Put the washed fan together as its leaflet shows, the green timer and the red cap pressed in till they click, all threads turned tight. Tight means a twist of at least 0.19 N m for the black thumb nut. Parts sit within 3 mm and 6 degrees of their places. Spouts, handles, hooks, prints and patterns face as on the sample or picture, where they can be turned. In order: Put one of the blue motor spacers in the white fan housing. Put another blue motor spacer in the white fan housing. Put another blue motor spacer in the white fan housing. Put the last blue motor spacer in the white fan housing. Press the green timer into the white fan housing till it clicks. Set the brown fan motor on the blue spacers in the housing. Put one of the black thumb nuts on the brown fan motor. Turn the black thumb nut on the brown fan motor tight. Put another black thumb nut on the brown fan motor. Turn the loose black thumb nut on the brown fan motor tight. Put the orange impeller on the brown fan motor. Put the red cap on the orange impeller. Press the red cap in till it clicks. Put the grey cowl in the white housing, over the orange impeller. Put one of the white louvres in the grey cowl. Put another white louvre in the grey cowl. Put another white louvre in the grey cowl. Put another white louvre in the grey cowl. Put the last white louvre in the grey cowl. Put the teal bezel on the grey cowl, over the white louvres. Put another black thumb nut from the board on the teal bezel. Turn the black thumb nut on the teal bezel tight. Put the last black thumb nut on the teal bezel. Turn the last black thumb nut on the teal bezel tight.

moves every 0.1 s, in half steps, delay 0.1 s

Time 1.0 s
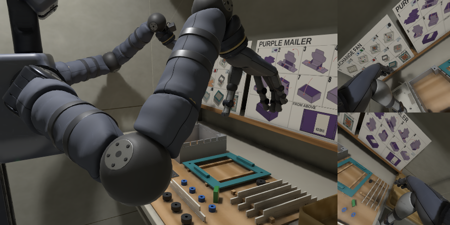C513 R540532390500600500591500541096t515488623i521606624m504606625r487607622l472604602e486539331 L512521522500600500409500459096t515512623i521394624m504394625r487393622l472396602e432509555

hold
R500496500 L500496500
R500486500e500488500 L500486500e500488500
R500474500e498474499 L500474500e500474500
R497462501e498462499 L498462499e499462502
R497454501e502456501 L498454499e500454500
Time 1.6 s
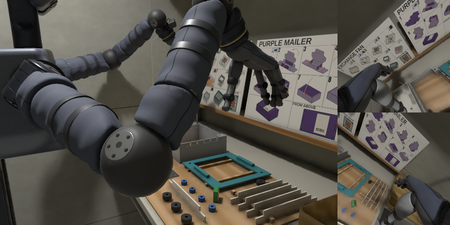C513 R540528389500600500591500541096t515488623i521606624m504606625r487607622l472604602e487536331 L512517522500600500409500459096t515512623i521394624m504394625r487393622l472396602e432506554

R500446500e506454505 L500446500e501452498
R500450500e505456504 L500450500e501456498
R500458500e500458500 L500458500e500458500
R500462500e499458497 L500462500e499460502
R500460500e500460500 L500460500e500460500
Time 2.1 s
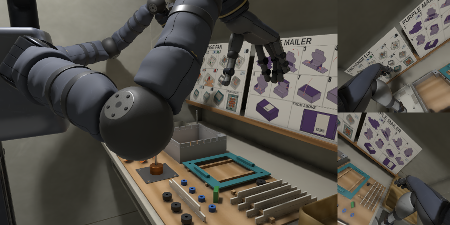C513 R540515390500600500591500541096t515488623i521606624m504606625r487607622l472604602e487524332 L512504522500600500409500459096t515512623i521394624m504394625r487393622l472396602e432494554

R500458500e500460500 L499458502e500460500
R500460500e500460500 L500460500e500460500
R500462500e500462500 L500462500e500462500
R500462500e500462500 L500462500e500462500
R500460500e500460500 L500460500e500462500
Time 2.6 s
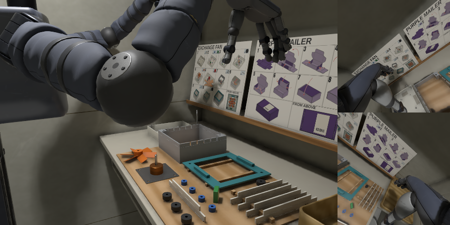C513 R540504390500600500591500541096t515488623i521606624m504606625r487607622l472604602e487513332 L512493522500600500409500458096t515512623i521394624m504394625r487393622l472396602e432483554

R498462499e498462499 L498462499e499462502
R498460499e496460498 L498462499e499460502
R500464500e495458496 L499464502e499460502
R500472500e494464493 L500472500e498466504
R499486502e495480496 L500486500
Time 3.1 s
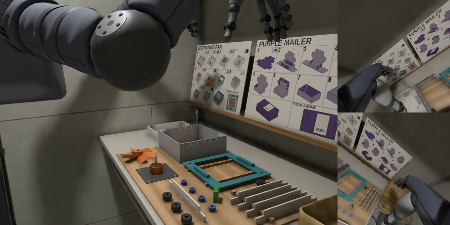C513 R540494389500600500591500541096t515488623i521606624m504606625r487607622l472604602e487501331 L512482522500600500409500458096t515512623i521394624m504394625r487393622l472396602e432472554

Re500496500
hold
hold
hold
R498498499
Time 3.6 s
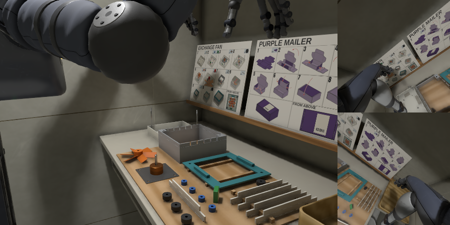C513 R540493390500600500591500541096t515488623i521606624m504606625r487607622l472604602e487499331 L512481522500600500409500458096t515512623i521394624m504394625r487393622l472396602e432470555

B496500500
B483500500
B468500500
B459500501
B459500501
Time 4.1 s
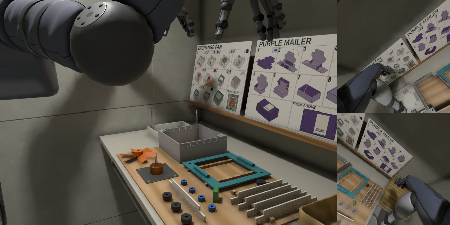C513 R534493387499600500591501541096t515488623i521606624m504606625r487607622l472604602e480499328 L506482519499600500409499458096t515512623i521394624m504394625r487393622l472396602e425470552

B468500501
B484500500
hold
L522512510
hold
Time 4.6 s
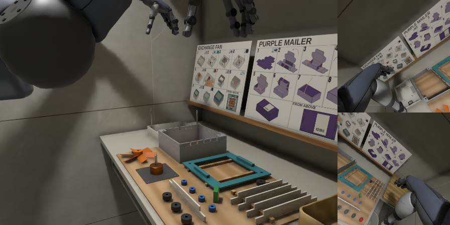C513 R522493381500600500591500542096t515488623i521606624m504606625r487607622l472604602e468499322 L493481513500600500409500458096t515512623i521394624m504394625r487393622l472396602e412469546

hold
hold
hold
hold
hold
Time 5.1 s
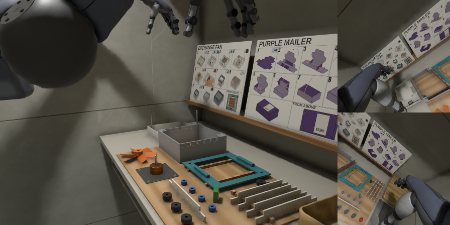C513 R521492381500600500591500542096t515488623i521606624m504606625r487607622l472604602e468499322 L493481513500600500409500458096t515512623i521394624m504394625r487393622l472396602e413469546

hold
hold
Li499500500m500504500
Li498500500m500524497r500516501l500505502
Li496500500m501551480r500544493l502529507
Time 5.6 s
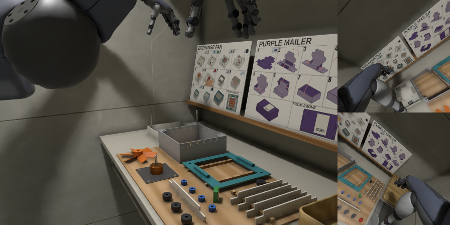C513 R521492381500600500591500542096t515488623i521606624m504606625r487607622l472604602e468499322 L493481513500600500409500458096t515512623i521394624m504396625r487393622l472396602e413469546

Li495500500m502556456r502563465l506558492
Lm502536456r503550448l507560464
Lm501514472r502522455l505536452
Lm501503491r501504479l501510467
Lm500501494l500499488
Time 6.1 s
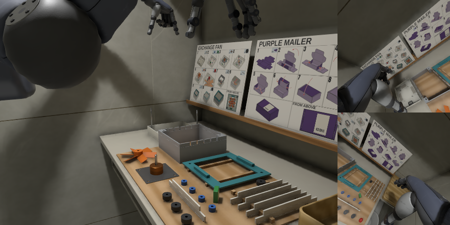C513 R522492381500600500591500542096t515488623i521606624m504606625r487607622l472604602e468499322 L493481513500600500409500458071t515512623i515396624m506456579r490460572l479463568e413469546

Lr500500498l501500498
L500502500m500500497r500500498l501500498
L501506498r500500498
L503514497500502500500r500500498l500500498
L504522495r500500498
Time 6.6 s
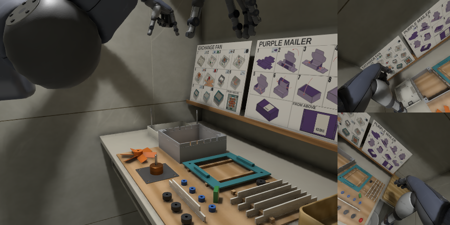C513 R522492381500600500591500542096t515488623i521606624m504606625r487607622l472604602e468499322 L494482513500600500409500458071t515512623i515396624m506456575r490460568l479462561e413470546

L507532494502504501500r500500498l500499499e507528499
L509540491502506501500l500499499e507536499
L509548489499506502500e511540496
L510556487499506502500e508544497
L507562484500506500500e507550494
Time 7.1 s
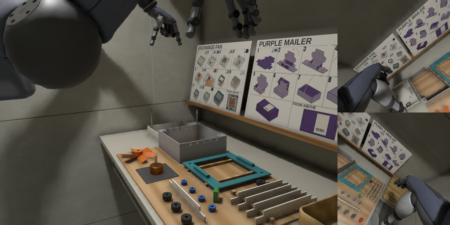C513 R522492381500600500591500542096t515488623i521606624m504606625r487607622l472604602e468499322 L496493511499600500407499463071t515512623i515396624m506456575r490460566l479461560e415477546

L506570483500508500500e504556495
L505574480499508502500e503560493
L503580475499508502500e503568488
L500584471498510499500e497576488
L496588470498510499500e491582485
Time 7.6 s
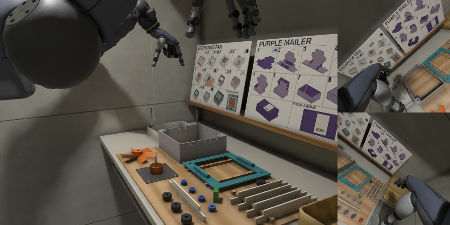C513 R522493381500600500591500542096t515488623i521606624m504606625r487607622l472604602e468499322 L497513505498600500405498470071t515512623i515396624m506456575r490460566l479461560e416493544

L491590467496508498500e486584483
L486592463496508498500e483582479
L480592461496510498500e476586476
L477592459495508498500e467590472
L470590458493506497500e460588467
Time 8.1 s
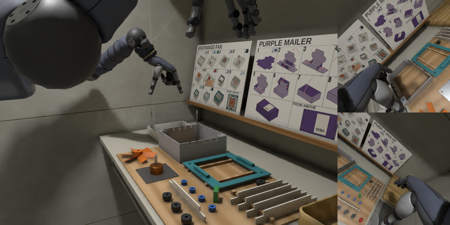C513 R522493381500600500591500542096t515488623i521606624m504606625r487607622l472604602e468499322 L494539495499600497402498479071t515512623i515396624m506456575r490460566l479461560e411517539

L465586456493506497500e455586464
L459582455493504497500e447584461
L455578458493502497500e440582458
L451576458493502497500e432576452
L445570460495500496500e426570449
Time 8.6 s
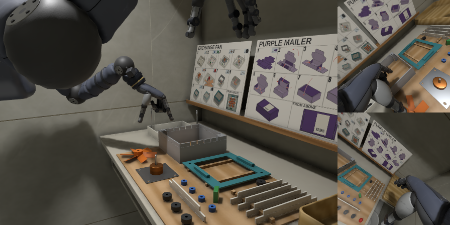C513 R522493381500600500591500542096t515488623i521606624m504606625r487607622l472604602e468499322 L483562483502599490402500483071t515512623i515396624m506456575r490460566l479461560e398540528

L441564465495498496500e420562449
L439558466495496498500e415556445
L436554471495494498500e412548443
L434550475496494498500e409538444
L433544479498494499500e408530441
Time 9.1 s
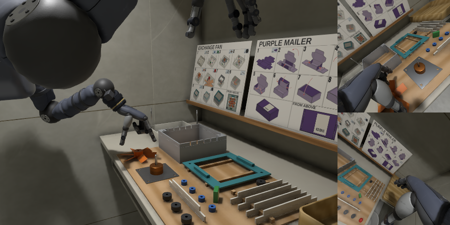C513 R522493381500600500591500542096t515488623i521606624m504606625r487607622l472604602e468499322 L467578473505599485402502479071t515512623i515396624m506456575r490460566l479461560e375557514

L430538484500492500500e408520441
L429534488500490500500e407512443
L430528490502490501500e409502444
L430526495503490503500e413496444
L428522499505490504500e416488447
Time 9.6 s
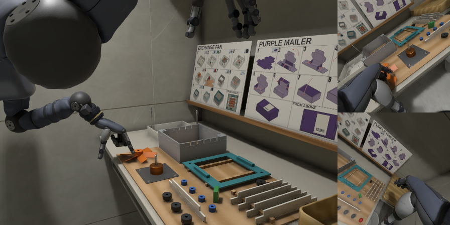C513 R522492381500600500591500542096t515488623i521606624m504606625r487607622l472604602e468499322 L447588470507599485404502471071t515512623i515396624m506456575r490460566l479461560e349562498

L429518501506490505500e420482449
L433514503506490505500e425478451
L435514504506492505500e430474456
L438510507508492506500e436470458
L439506508507492508500e443468461
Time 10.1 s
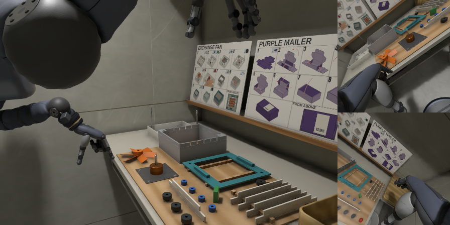C513 R522492381500600500591500542096t515488623i521606624m504606625r487607622l472604602e468499322 L428592471503600491407500463071t515512623i515396624m506456575r490460566l479461560e327556484

L444504508507494508500e448468466
L448502508508494506500e452470470
L452502509508494506500e459470473
L458500510506496507500e465472476
L464498508506498507500e472474479
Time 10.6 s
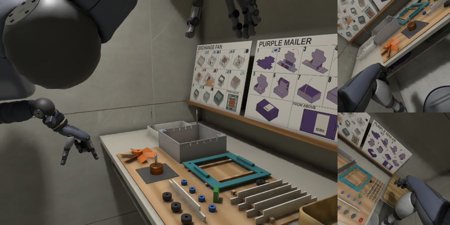C513 R522492381500600500591500542096t515488623i521606624m504606625r487607622l472604602e468499322 L414593473497600498410497457071t515512623i515396624m506456575r490460566l479461560e313547475

L469498506505498504500e475478482
L476498505505498502500
L481500503
L488500501501500503500
L494500504
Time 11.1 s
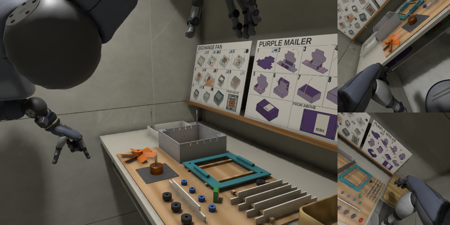C513 R522492381500600500591500542096t515488623i521606624m504606625r487607622l472604602e468499322 L406593475494600502410496456071t515512623i515396624m506456575r490460566l479461560e307542471

hold
hold
L495510496498500504500t500498501i500502501e504504511
L488526492495500511500t500490501i500511501e508510526
L477550488491498520500t500488501i500512501e514514524
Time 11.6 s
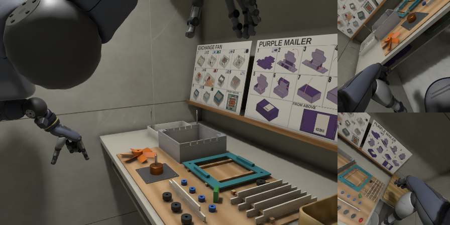C513 R522493381500600500591500542096t515488623i521606624m504606625r487607622l472604602e468499322 L405594474491600501411493456070t515512623i515397625m506456575r490460566l479461560e307542473

L465570484486500527500t500486501i500512500
L461576480484500530500i500510500
L461570480486500531500i500511500
L471552482487500525500t500498498i500511500
L481532489491500516500t500492499i500511500
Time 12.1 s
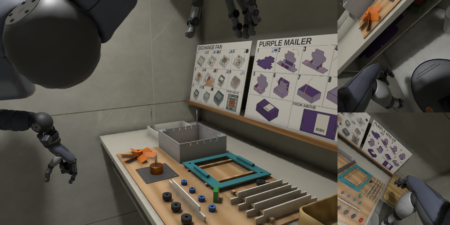C513 R522492381500600500591500542096t515488623i521606624m504606625r487607622l472604602e468499322 L395612469466593489416465458044t515496625i515417626m506456575r490460566l479461560e311545476

L491514496t500490500i500512500
Lt500489500i500512500
Lt500489500i500506500
Lt500490500i500506500
Lt500490500
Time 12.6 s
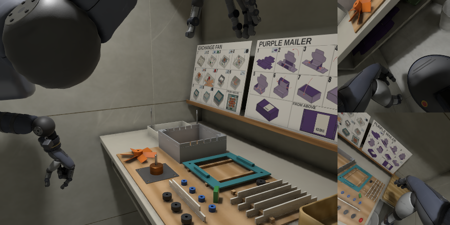C513 R522492381500600500591500542096t515488623i521606624m504606625r487607622l472604602e468499322 L393615468462591487418460459023t515482625i516432626m506457574r490460566l479461560e312547476

Lt500496500i500503499 B500500503
Lt501485496i502517494m500500498r500500498l500500499 B500500510
Lt500496500i499500500m500500499r500500499l501500500 B500500520
L499500502t500490498i501509498m500500499l500500499 B500500530
R500500504 Lt499505502i498491503m500500501l500500501 B500500538
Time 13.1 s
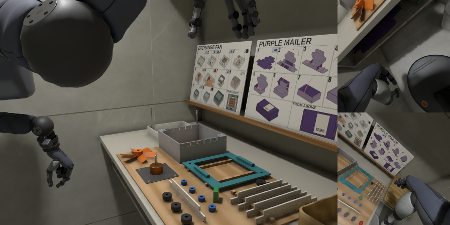C513 R523492387500600500589500545096t515488623i521606624m504606625r487607622l472604602e471499325 L391615469463592485420460456005t516469623i516442624m506457573r490460565l479461559e311547474

Lt499502501i499495501r500500501 B500500546
B500500553
L498500499 B500500559
R501500503 B500500565
Li500499500 B500500570
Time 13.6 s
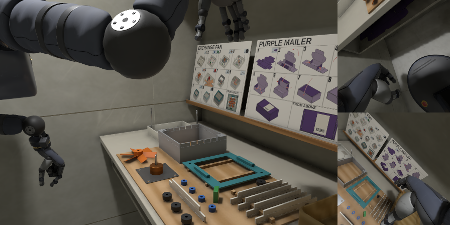C513 R527493418500600500579500562096t515488623i521606624m504606625r487607622l472604602e487499345 L381615472466592478430460441010t515471625i515436625m506456574r490460566l478461560e302546462

B500500575
L499500501 B500500577
B500500579
B500500580
B500500580
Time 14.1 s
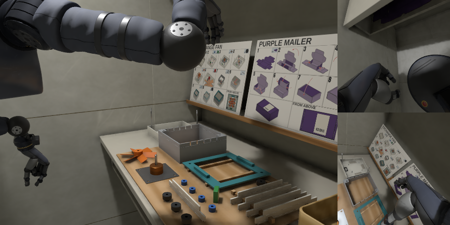C513 R522493464500600500557500582096t515488623i521606624m504606625r487607622l472604602e504499382 L366615473474592469450460423010t515471625i515436625m506456574r490460566l478461560e294546441

B500500579
B500500576
B500500572
B500500568
B500500562
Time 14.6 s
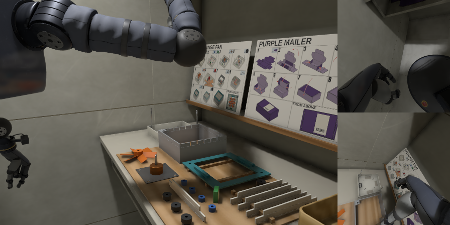C513 R503493506500600500531500595096t515488623i521606624m504606625r487607622l472604602e510499423 L352615470484592463475460412010t515471625i515436625m506456574r490460566l478461560e292546417

B500500556
B500500549
B500500541
R502500498 B500500532
B500500523
